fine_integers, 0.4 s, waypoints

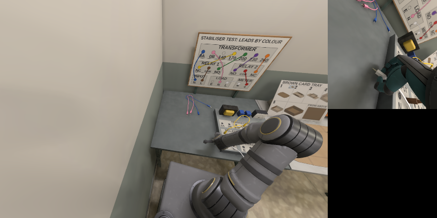R 421 -93 21, -3 -18 -98, 99 -17 0, 4, tips 14 26 91, 15 49 92, 5 37 62. Base. Camera 14 178 764, 62 17 -77, 26 -97 0
42077,-9322,2064,23067,19418,-2067,391,1442,2648,9071,1547,4924,9221,547,3673,6217,0,0,0

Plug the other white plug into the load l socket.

42087,-9350,2092,23081,19466,-2041,0,1535,3642,8491,1717,3814,8561,549,3672,5917,-5,-5,0
